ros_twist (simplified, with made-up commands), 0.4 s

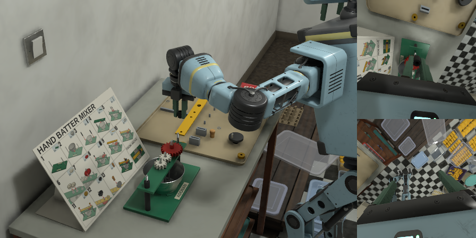R 382 -347 346, 0 0 -100, 0 -100 0, 110. L 318 572 223, 0 0 -100, -89 -46 0, 17. Base. Camera -730 1453 1067, 65 -54 -53, -64 -77 1

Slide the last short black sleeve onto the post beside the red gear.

right_twist: {linear: {x: 0.000, y: 0.000, z: 0.000}, angular: {x: 0.00, y: 0.00, z: 0.00}}
right_gripper: {position: 0.110}
left_twist: {linear: {x: -0.011, y: 0.030, z: -0.046}, angular: {x: 0.00, y: 0.00, z: 0.01}}
left_gripper: {position: 0.009}
cmd_vel: {linear: {x: 0.000, y: 0.000}, angular: {z: 0.000}}
